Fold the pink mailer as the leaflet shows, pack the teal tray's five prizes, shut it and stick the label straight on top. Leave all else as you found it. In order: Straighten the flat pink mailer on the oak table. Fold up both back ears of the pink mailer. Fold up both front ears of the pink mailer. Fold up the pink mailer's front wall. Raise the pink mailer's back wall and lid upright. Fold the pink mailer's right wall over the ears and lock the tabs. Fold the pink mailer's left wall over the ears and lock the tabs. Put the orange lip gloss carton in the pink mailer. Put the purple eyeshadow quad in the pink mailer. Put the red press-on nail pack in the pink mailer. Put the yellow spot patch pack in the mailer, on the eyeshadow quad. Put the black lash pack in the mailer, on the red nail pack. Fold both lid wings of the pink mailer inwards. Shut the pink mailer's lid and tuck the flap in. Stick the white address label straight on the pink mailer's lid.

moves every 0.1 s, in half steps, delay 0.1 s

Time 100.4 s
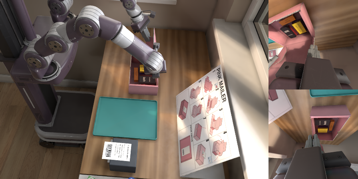C553 R535716439516585550402519499007e467632421 L528716493545588485548490587004e453616515

L480502486506538496500
L480502486508550492500
L478502486508556490500
R498498502500502498500 L480502486508562488500
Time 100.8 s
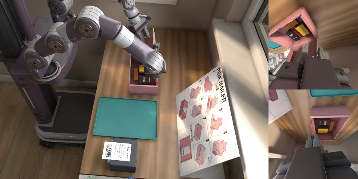C553 R535716439516585550402519499007e467632421 L524717490543587478565486575034e453616515

R496498502500502494500 L482504490508568484500
R492498502498502492500 L484506492508572480500
R486500502498500482500 L480512498510576478500
R480502504498500474500 L476518502510574478496
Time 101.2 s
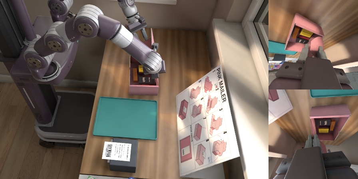C553 R534717439520585549403523499007e465630421 L520719488538584462591472530034e454617519

R474504504498500468500 L476522506508556480500
R472508502498500466500 L478522506504534480486
R470512502499500464500 L484520504498516480500
R472514502496498466500e490494498 L490520504496506480500e508516504
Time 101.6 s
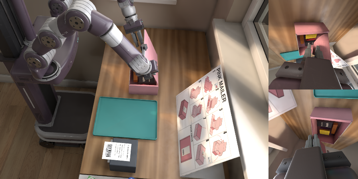C553 R530718440537579549410543499007e459625421 L516723489535581454591460498016e457618521

R472518502496498466500e500496498 L490522504498502480500e506518502
R474520502498498466500 L486526504498502480500
R476520502498498468500 L484526502498500480500
R480520504496498470500 L488520510500500482500
